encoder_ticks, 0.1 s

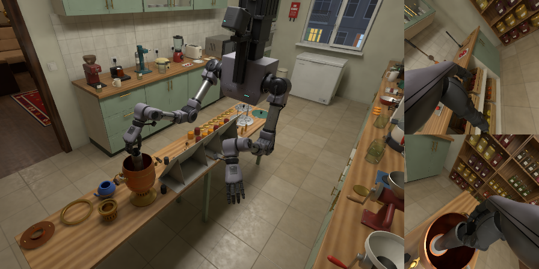R joints 42 -1 76 3 -82 -8, 681 -252 373, -2 -2 -100, 99 15 -2, 28, tips 15 23 124, 22 67 125, 5 66 125, -12 43 55, -28 40 51. L joints 14 5 112 153 88 -158, 540 286 319, 4 25 -97, -83 -53 -17, 96, tips 15 12 123, 26 -105 124, 5 -106 125, -16 -106 122, -40 -102 103. Torso joints 610. Base. Camera 1188 607 1117, -65 -52 -55, -64 77 4
2528,2038,2907,2085,1113,1957,28,15,23,124,22,67,125,5,66,125,-12,43,55,-28,40,51,2204,2108,3320,3791,3054,249,96,15,12,123,26,-105,124,5,-106,125,-16,-106,122,-40,-102,103,610,0,0,2048

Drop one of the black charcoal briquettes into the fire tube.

2529,2038,2907,2085,1113,1957,29,15,22,124,22,68,125,5,67,125,-12,43,55,-28,40,51,2204,2107,3320,3791,3054,249,96,15,12,123,26,-105,124,5,-106,125,-16,-106,122,-40,-102,103,610,0,0,2048
